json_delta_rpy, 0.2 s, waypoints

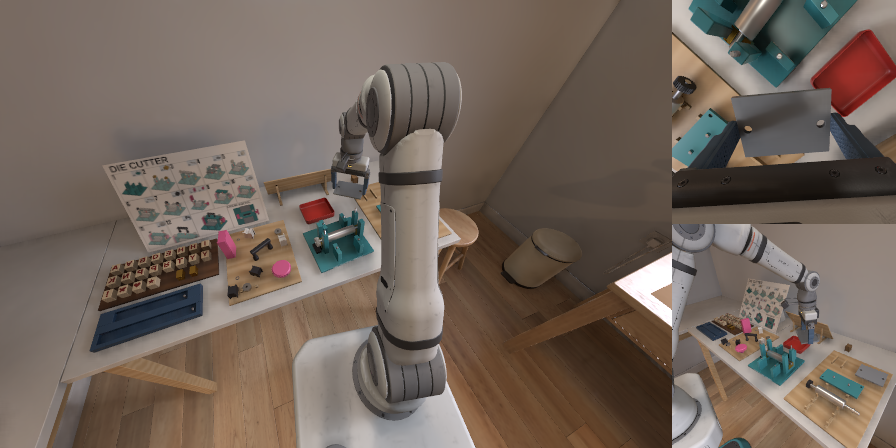R 604 -32 145, 0 0 -100, 47 88 0, 99. Base. Camera 0 135 657, 65 -13 -75, -19 -98 0

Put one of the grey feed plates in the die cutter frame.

{"arm": {"position": {"x": -28.7, "y": 29.1, "z": 11.8}, "rotation": {"roll": 0.1, "pitch": 0.5, "yaw": 9.5}, "grip": 0.81}}
